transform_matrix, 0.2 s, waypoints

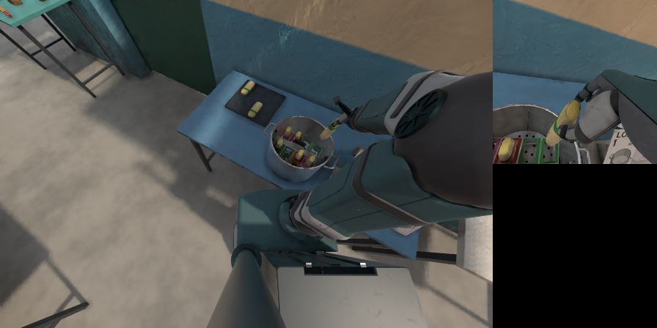R 423 -194 357, 32 19 -93, 52 -85 0, 25, tips 15 19 124, 15 73 125, 6 45 65. Base. Head 0 66. Camera -2 173 890, 41 0 -91, 0 -100 0
matrix: 0.792 0.522 0.316 0.423 0.485 -0.853 0.193 -0.194 0.370 0.001 -0.929 0.357; gripper: 0.025; thumb: 0.015 0.019 0.124; index: 0.015 0.073 0.125; middle: 0.006 0.045 0.065
base: 0.000 0.000 0.000
head: 0.004 1.150

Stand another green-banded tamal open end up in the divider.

matrix: 0.774 0.580 0.254 0.424 0.552 -0.814 0.179 -0.194 0.311 0.002 -0.950 0.339; gripper: 0.010; thumb: 0.016 0.024 0.123; index: 0.016 0.068 0.124
